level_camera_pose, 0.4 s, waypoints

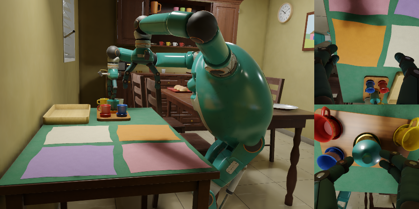R -243 206 1446, 0 100 1, -37 -1 93, 50, tips 0 -34 146, 12 32 146, -12 33 147. L -59 105 1043, 0 100 0, -97 0 -23, 113, tips 0 66 146, 12 -64 147, -12 -64 147. Base. Camera 1105, 1 17 98, 100 -4 0
R439551611500600501463499593050t500500500i500500500m500500500 L485526511500600500403500477113t500500500i500500500m500500500 B500500500

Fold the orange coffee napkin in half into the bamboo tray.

R442543608500600501456499590053t500499500i500501500m500502500 L487530510500600500403500477087t500489500i500517500m500517500
